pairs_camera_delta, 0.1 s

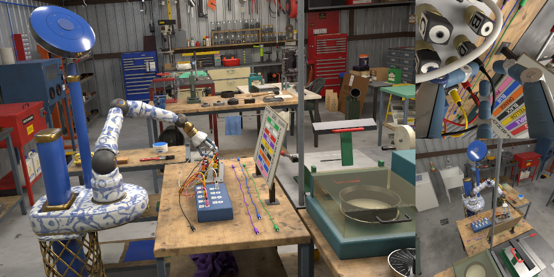R 34 81 2088, 70 70 15, 71 -67 -23, 25, tips 0 -18 147, 19 11 148, -19 11 148. Base. Camera 1685, -7 -96 -27

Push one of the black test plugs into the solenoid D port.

position x=-21 y=-31 z=-9 rotation rx=+0.3 ry=+0.3 rz=+0.6 grip=-3 thumb thumb_x=+0 thumb_y=+0 thumb_z=+0 index index_x=-3 index_y=-1 index_z=-1 middle middle_x=+1 middle_y=+0 middle_z=+0
